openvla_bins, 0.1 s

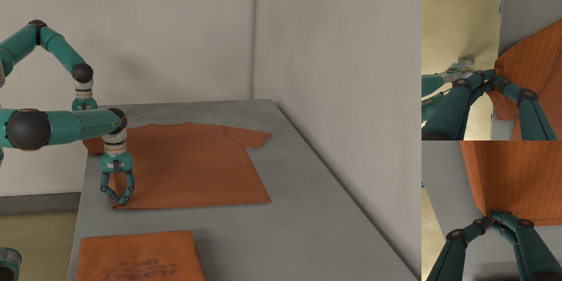R -261 164 1532, 0 92 38, 99 -6 14, 0, tips 0 -8 145, 12 6 147, -12 4 146. L -457 -20 1978, -3 93 37, 99 -3 15, 0, tips 0 10 146, 12 -3 147, -12 -4 146. Base. Camera 763, 1 -93 -38

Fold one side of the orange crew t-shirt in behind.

125 128 128 128 128 128 0 128 128 128 128 128 128 128 128 128 125 128 128 128 128 128 0 128 128 128 128 128 128 128 128 128 128 128 128
